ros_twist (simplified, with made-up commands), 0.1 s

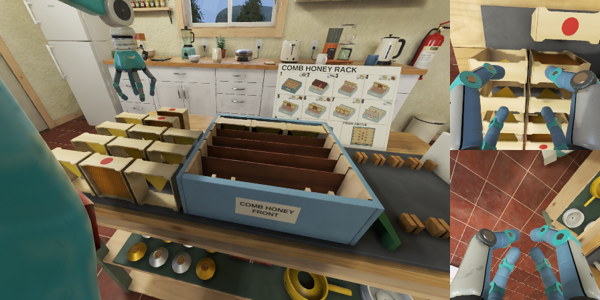R 316 -424 213, 2 -2 -100, 92 38 1, 22, tips 0 -18 123, 18 0 123, 0 18 123, -18 0 123. L 326 666 196, -1 -1 -100, 99 -15 -1, 68, tips 0 41 123, 41 0 123, 0 -40 123, -41 0 123. Base. Head 46 34. Camera 137 63 359, 58 59 -56, 72 -70 0

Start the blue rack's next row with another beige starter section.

right_twist: {linear: {x: -0.004, y: 0.000, z: 0.001}, angular: {x: 0.00, y: 0.00, z: 0.00}}
right_gripper: {position: 0.022}
right_thumb: {thumb_x: 0.000, thumb_y: 0.000, thumb_z: 0.000}
right_index: {index_x: 0.000, index_y: 0.000, index_z: 0.000}
right_middle: {middle_x: 0.000, middle_y: 0.000, middle_z: 0.000}
right_ring: {ring_x: 0.000, ring_y: 0.000, ring_z: 0.000}
left_twist: {linear: {x: -0.097, y: 0.101, z: -0.054}, angular: {x: -0.01, y: -0.01, z: -0.11}}
left_gripper: {position: 0.068}
left_thumb: {thumb_x: 0.000, thumb_y: 0.000, thumb_z: 0.000}
left_index: {index_x: 0.000, index_y: 0.000, index_z: 0.000}
left_middle: {middle_x: 0.000, middle_y: 0.000, middle_z: 0.000}
left_ring: {ring_x: 0.000, ring_y: 0.000, ring_z: 0.000}
cmd_vel: {linear: {x: 0.000, y: 0.000}, angular: {z: 0.00}}
head: {pan: 0.00, tilt: 0.00}
